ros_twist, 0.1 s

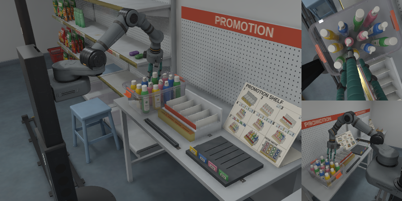R 610 57 216, 4 28 -96, 95 30 13, 55. Base. Camera -271 -1465 944, 44 78 -45, 86 -51 -5

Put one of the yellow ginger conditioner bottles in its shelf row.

twist: {linear: {x: 0.027, y: -0.014, z: -0.057}, angular: {x: 0.06, y: 0.00, z: 0.04}}
gripper: {position: 0.055}
cmd_vel: {linear: {x: 0.000, y: 0.000}, angular: {z: 0.00}}
